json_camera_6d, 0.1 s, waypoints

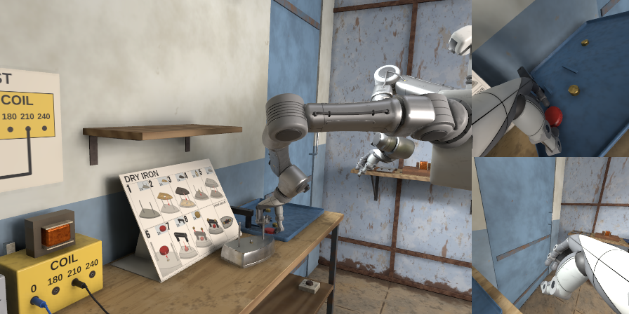R 536 59 1529, -50 72 48, 28 -39 88, 32, tips 15 27 134, 26 75 135, 7 75 136, -11 43 71. L 123 267 1296, -2 99 14, 74 10 -67, 31, tips 14 -18 124, 16 -83 124, 7 -47 81, -11 -43 71. Base. Camera 448, 3 -99 -13
{"right": {"position": [0.536, 0.059, 1.529], "rotation": [-0.818, -0.575, 0.001, 0.278, -0.394, 0.876], "gripper": 0.032, "thumb": [0.015, 0.027, 0.134], "index": [0.026, 0.075, 0.135], "middle": [0.007, 0.075, 0.136], "ring": [-0.011, 0.043, 0.071]}, "left": {"position": [0.123, 0.267, 1.296], "rotation": [0.675, -0.088, 0.732, 0.737, 0.105, -0.667], "gripper": 0.031, "thumb": [0.014, -0.018, 0.124], "index": [0.016, -0.083, 0.124], "middle": [0.007, -0.047, 0.081], "ring": [-0.011, -0.043, 0.071]}, "base": [0.000, 0.000, 0.000]}

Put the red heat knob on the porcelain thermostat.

{"right": {"position": [0.536, 0.059, 1.528], "rotation": [-0.823, -0.568, -0.002, 0.269, -0.392, 0.880], "gripper": 0.032, "thumb": [0.015, 0.027, 0.134], "index": [0.026, 0.075, 0.135], "middle": [0.007, 0.075, 0.136], "ring": [-0.011, 0.043, 0.071]}, "left": {"position": [0.122, 0.275, 1.297], "rotation": [0.680, -0.085, 0.729, 0.733, 0.114, -0.670], "gripper": 0.031, "thumb": [0.014, -0.018, 0.124], "index": [0.016, -0.083, 0.124], "middle": [0.007, -0.047, 0.081], "ring": [-0.011, -0.043, 0.071]}, "base": [0.000, 0.000, 0.000]}
